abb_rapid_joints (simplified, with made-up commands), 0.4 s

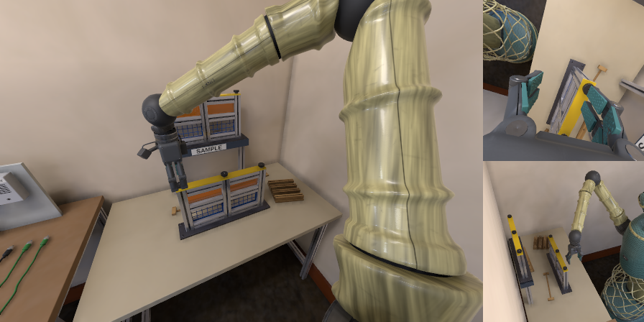R joints 153 22 37 113 142 62 142, 628 -88 347, 1 0 -100, 100 -6 1, 80. Torso joints 555. Base. Head -31 30. Camera 128 -47 679, 74 -44 -50, -51 -86 0
MoveAbsJ [153.1,22.4,36.9,112.8,141.9,62.0,141.7], v10, fine, tool0;
g_MoveTo 79.7;
Set_torso [555.3];
Set_base [0.0,0.0,0.0];
Set_head [-30.9,30.0];

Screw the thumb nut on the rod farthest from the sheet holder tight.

Stop;
